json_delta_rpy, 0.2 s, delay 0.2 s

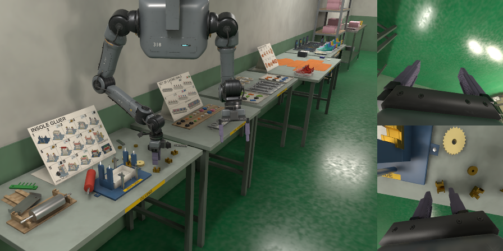R 142 -78 68, 0 0 -100, -99 12 0, 42. L 417 279 328, 34 8 -94, 2 100 9, 94. Base. Camera 1690 113 908, -92 -2 -38, -3 100 2

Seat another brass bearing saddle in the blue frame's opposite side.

{"right": {"position": {"x": -0.9, "y": -0.1, "z": -17.1}}}
